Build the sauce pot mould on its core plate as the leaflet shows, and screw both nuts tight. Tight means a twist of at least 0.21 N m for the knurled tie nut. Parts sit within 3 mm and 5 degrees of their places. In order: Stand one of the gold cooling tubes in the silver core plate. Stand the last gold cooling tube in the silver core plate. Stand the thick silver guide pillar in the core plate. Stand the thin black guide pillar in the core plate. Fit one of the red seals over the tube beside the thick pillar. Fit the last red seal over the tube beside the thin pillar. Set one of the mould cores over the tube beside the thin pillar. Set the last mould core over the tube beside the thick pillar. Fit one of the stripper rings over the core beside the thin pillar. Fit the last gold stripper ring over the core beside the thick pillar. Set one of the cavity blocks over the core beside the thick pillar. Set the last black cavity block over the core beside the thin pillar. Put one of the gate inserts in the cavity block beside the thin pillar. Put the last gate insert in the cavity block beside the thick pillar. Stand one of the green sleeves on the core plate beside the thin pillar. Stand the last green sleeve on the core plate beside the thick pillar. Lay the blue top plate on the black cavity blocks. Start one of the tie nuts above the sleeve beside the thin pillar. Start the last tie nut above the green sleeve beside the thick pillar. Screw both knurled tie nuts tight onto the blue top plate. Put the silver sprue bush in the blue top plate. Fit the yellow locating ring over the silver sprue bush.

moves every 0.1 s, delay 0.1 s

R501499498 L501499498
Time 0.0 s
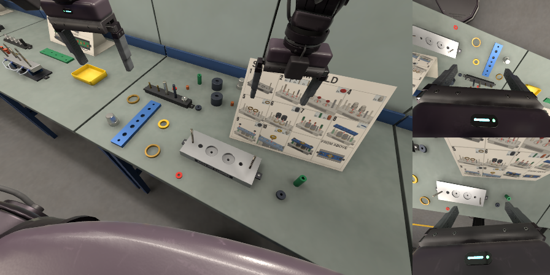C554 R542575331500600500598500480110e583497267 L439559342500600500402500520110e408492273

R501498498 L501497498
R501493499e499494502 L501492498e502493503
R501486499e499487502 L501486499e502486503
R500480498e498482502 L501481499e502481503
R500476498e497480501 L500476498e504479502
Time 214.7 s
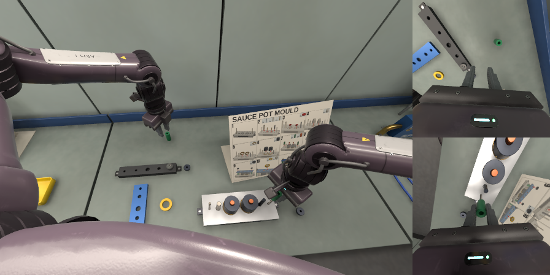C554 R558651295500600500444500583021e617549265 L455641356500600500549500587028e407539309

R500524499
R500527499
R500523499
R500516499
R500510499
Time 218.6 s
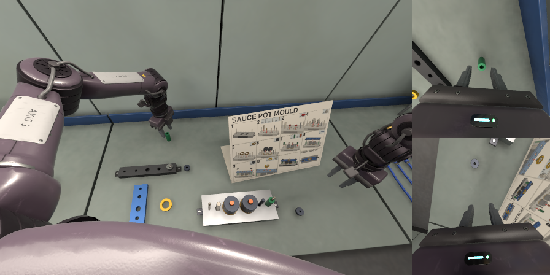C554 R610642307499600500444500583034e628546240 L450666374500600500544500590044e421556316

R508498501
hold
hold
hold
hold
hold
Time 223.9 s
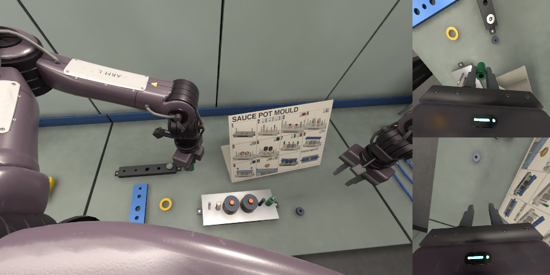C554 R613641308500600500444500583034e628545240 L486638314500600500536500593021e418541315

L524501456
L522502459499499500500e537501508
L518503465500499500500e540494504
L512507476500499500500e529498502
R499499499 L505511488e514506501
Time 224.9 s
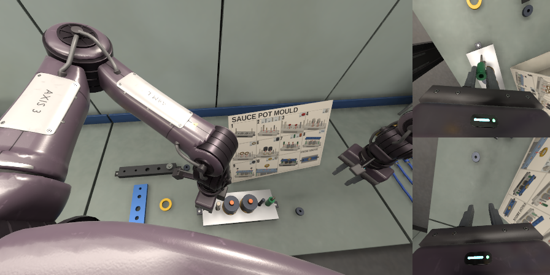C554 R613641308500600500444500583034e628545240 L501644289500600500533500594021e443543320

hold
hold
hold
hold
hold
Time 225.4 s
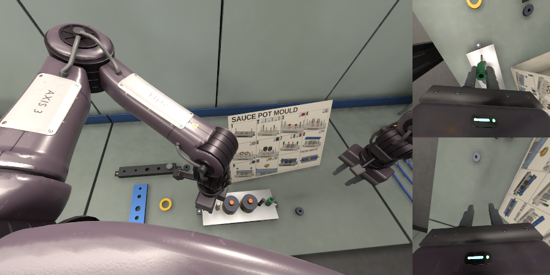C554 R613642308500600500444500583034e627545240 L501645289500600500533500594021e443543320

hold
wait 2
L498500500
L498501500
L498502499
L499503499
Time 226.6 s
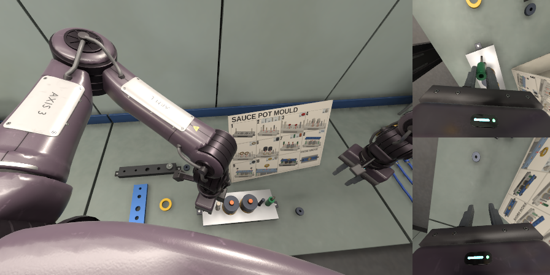C554 R613642308500600500444500583034e627545240 L501647289500600500533500594021e443545320

L499504500
L499502499
hold
hold
L499505499
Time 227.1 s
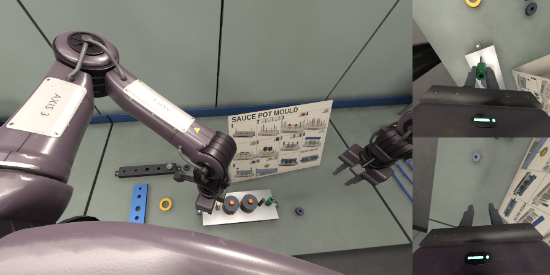C554 R613642308500600500444500583034e627545240 L501649290500600500533500594021e444546320

L498510499
L498515499
L499519499
L499524499
L499527499e507516499
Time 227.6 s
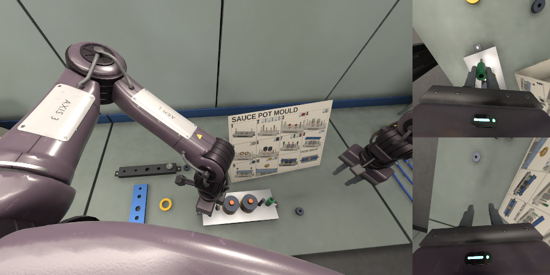C554 R613642308500600500444500583034e627545240 L501657290500600500533500594021e445551321

L499523499e506513499
L499517499e502510500
L498511499
L498506499
L499503499
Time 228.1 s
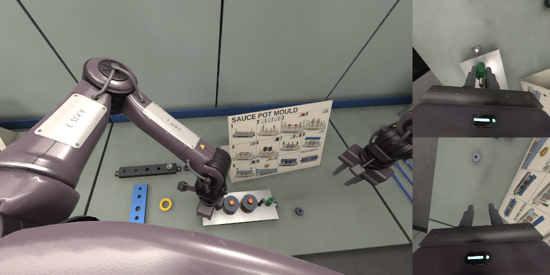C554 R613642308500600500444500583034e627545240 L501668290500600500533500594021e447558320

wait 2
L499501499500500500540
L499501499500500500540
L499501499500500500540
L499501499500500500540
L499501500500500500540
L499500500500500499540
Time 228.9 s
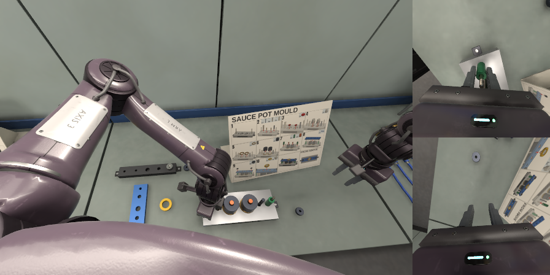C554 R613642308500600500444500583034e628545241 L501668290500600500533500594024e447559320

L499499499500500499532
hold
hold
hold
L499494499
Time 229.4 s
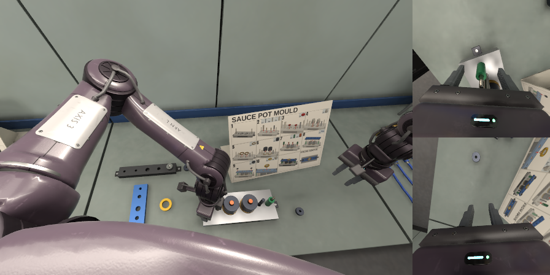C554 R613642308500600500444500583034e628545241 L501669290500600500533500594078e447559320

L499485500
L493477500500503500500
L481473501500508500500
L468475503500513500500e469474499
L455480506500519500500e457472495
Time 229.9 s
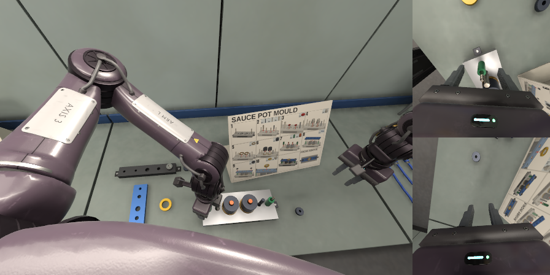C554 R613642308500600500444500583034e627545240 L497660290500600500539500592078e441552321

L448487507500522500500e445482489
L446494507500522500500e432499481
L446501505500522500500e427515472
L445507502500522500500e427520462
L446513497500523500500e432523452
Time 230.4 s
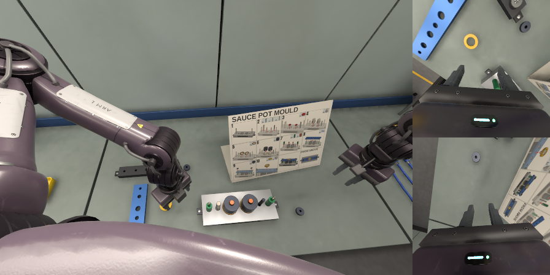C554 R613641308500600500444500583034e628545240 L471653293501600500571499570078e408547311

Re499499504 L449516491500523500500e440525442
L452518484501522500500e449519436
L451520479501522501500e459507436
L458521479501521501500
L469521481500518500500
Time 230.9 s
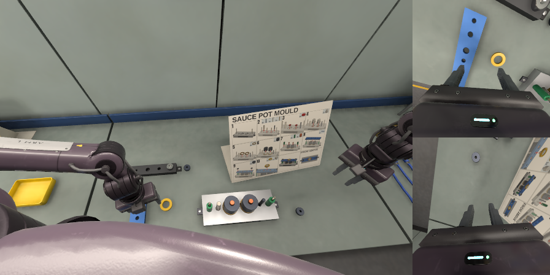C554 R614642308500600500444500583034e628545241 L443663287501600500594500534078e378557278

L480520487500514500500
L491517494500509500500
L498513498500504500500
L500507499
L500502499
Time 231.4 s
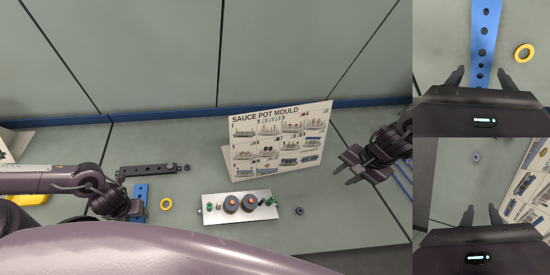C554 R614642309500600500444500583034e628545241 L433673282500600500599500512078e374557269

hold
hold
hold
hold
hold
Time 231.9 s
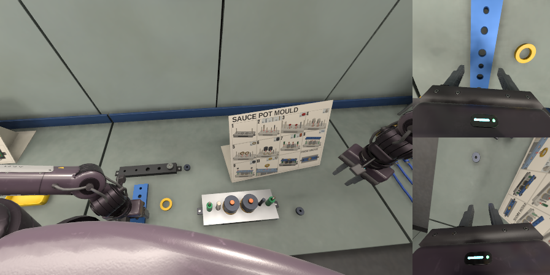C554 R614641308500600500444500583034e628545241 L433674281500600500599500512078e374557269

hold
L501500499
hold
L500500499
hold
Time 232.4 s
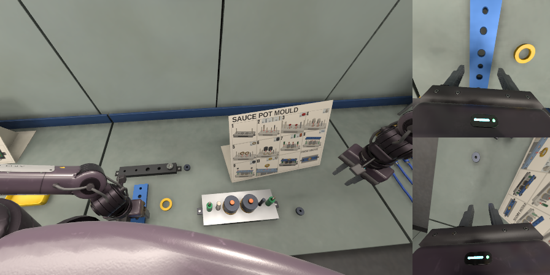C554 R614642308500600500444500583034e628545241 L434674282500600500599500512078e374557270

hold
L499508500
L498515500e503508506
L498515500
L499511499
L500507499501500500500
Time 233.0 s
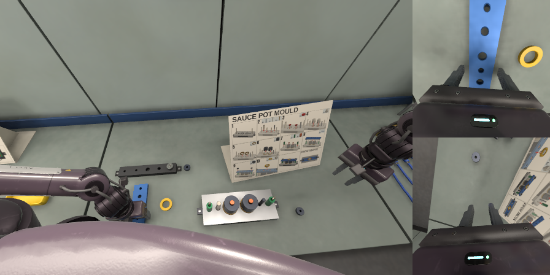C554 R614642308500600500444500583034e628545241 L433680282500600500599500512078e375560272

L500504499
hold
L500500499
hold
L499500499
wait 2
L500500499500500500466
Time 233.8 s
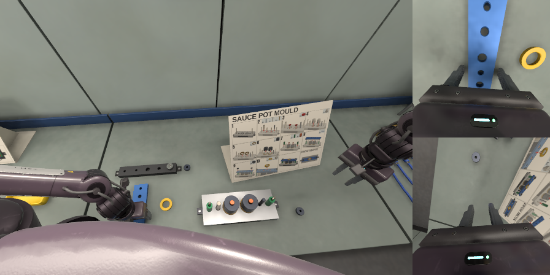C554 R614642308500600500444500583034e628545241 L433681282500600500599500512078e376561273

hold
hold
hold
hold
hold
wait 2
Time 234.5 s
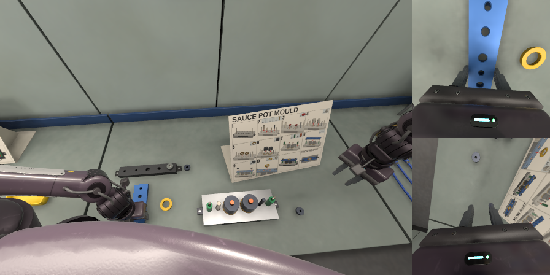C554 R614642308500600500444500583034e628545241 L433681282500600500599500512056e376561273

L500498499
L503491500500502500500
L509483501500506500500
L521478504500511500500
L533475507500516500500
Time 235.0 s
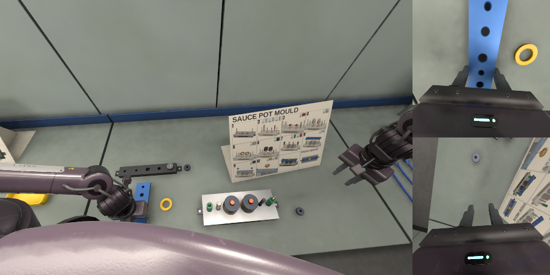C554 R614641308500600500444500583034e628545241 L436677283500600500600500506056e376561273

L541473510500521500500
L545472511500523500500
L547472510501523500500
L547472509501523500500e546504548
L547472507500523500500e551495547
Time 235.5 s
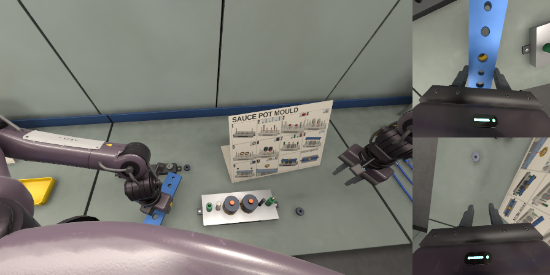C554 R613642308500600500444500583034e628545241 L460662288500600500594500465056e389566293

L547472506500523500500e555483544
L548472505500523499500e559470538
L548473503500523499500e561462530
L548475500500522500500e563463521
L549479498500522500500e560470513
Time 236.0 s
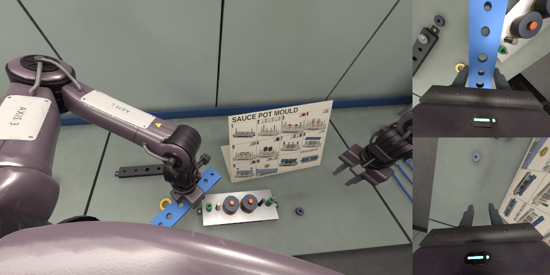C554 R613642308500600500444500583034e628545240 L486648292500600500569500428056e420554316

L551485496500523499500e556483506
L553490495501523499500e554492502
L552496495501523499500e554497497
L551500495500522499500e549501494
L545503496500519499500e542502492
